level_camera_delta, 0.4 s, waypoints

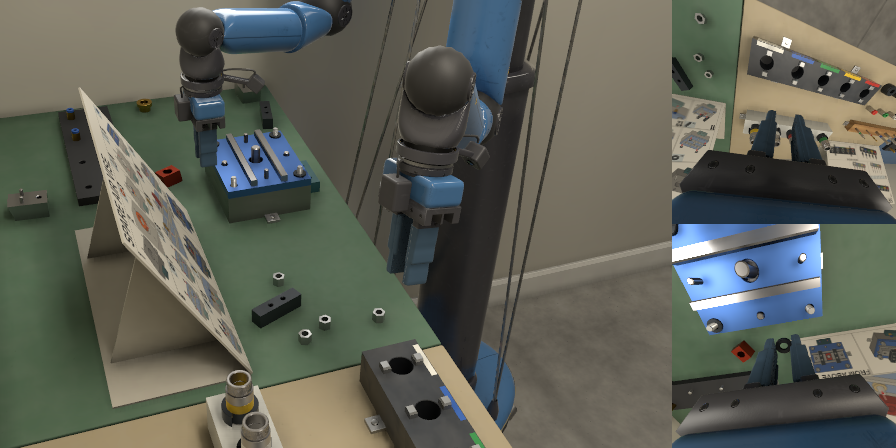R -193 743 1247, -1 100 0, 36 1 -93, 22. L 109 608 777, -9 96 -25, 48 -18 -86, 24. Base. Camera 1711, 2 58 82, 100 -4 0

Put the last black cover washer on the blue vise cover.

R549500473500500499489 L500500500500500500499 B500500500
